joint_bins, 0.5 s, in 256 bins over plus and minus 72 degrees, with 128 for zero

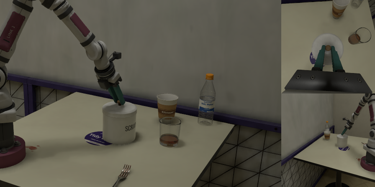R joints 94 20 121 48 26 88, 46 -431 903, 28 -43 -86, -83 -55 0, 19. Camera -1337 -10 1432, 89 -32 -33, -33 -94 4

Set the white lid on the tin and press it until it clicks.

128 127 127 125 129 131 148
